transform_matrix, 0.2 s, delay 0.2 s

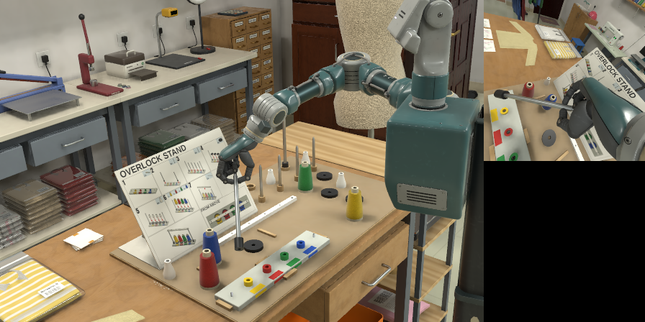R 540 9 245, -9 16 -98, 89 46 0, 2, tips 18 34 107, 20 56 108, 7 46 63, -10 43 56, -22 42 51. Base. Camera -172 1251 941, 44 -80 -40, -89 -46 -6
matrix: -0.452 0.888 -0.087 0.540 0.873 0.461 0.159 0.009 0.182 -0.004 -0.983 0.245; gripper: 0.002; thumb: 0.018 0.034 0.107; index: 0.020 0.056 0.108; middle: 0.007 0.046 0.063; ring: -0.010 0.043 0.056; little: -0.022 0.042 0.051
base: 0.000 0.000 0.000

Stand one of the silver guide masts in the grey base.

matrix: -0.653 0.757 0.014 0.527 0.757 0.653 -0.023 0.052 -0.027 -0.004 -1.000 0.261; gripper: 0.000; thumb: 0.018 0.042 0.103; index: 0.021 0.049 0.104; middle: 0.007 0.045 0.062
